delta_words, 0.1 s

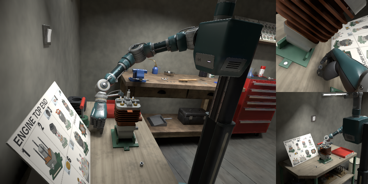R -133 447 703, 0 100 1, 12 1 -99, 11, tips 15 28 124, 15 66 126, 6 43 73, -10 41 66, -21 39 59. Base. Camera 1265, 4 30 95, 99 -12 0

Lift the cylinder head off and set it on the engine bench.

R up 12 close 1t500500500i500500500m500500501r500500500l500500500 B500500500
